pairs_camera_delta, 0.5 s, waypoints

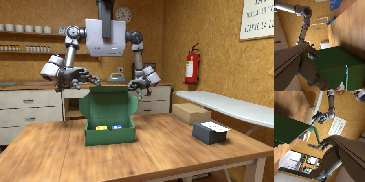R -220 -27 766, 65 40 -65, 75 -25 60, 83, tips 14 -2 124, 25 97 125, 5 95 125, -11 40 66, -27 38 59. L -33 33 942, -20 59 -78, 97 21 -9, 85, tips 15 3 124, 25 -96 125, 5 -97 125, -11 -40 66, -27 -37 59. Base. Camera 380, 2 -98 -17

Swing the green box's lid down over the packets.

R: position x=-51 y=-14 z=+68 rotation rx=+3.5 ry=+2.2 rz=+2.5 grip=+2 thumb thumb_x=+0 thumb_y=-1 thumb_z=+0 index index_x=+0 index_y=+0 index_z=+1 middle middle_x=+0 middle_y=+1 middle_z=+0 ring ring_x=+0 ring_y=+0 ring_z=-1 little little_x=+0 little_y=+0 little_z=-1 | L: position x=+0 y=+0 z=+0 grip=-1 thumb thumb_x=+0 thumb_y=+0 thumb_z=+0 index index_x=+0 index_y=+1 index_z=+0 middle middle_x=+0 middle_y=+0 middle_z=+0 ring ring_x=+0 ring_y=-1 ring_z=-1 little little_x=+0 little_y=+0 little_z=-1 | base forward=+0 left=+0 turn_left=+0.0
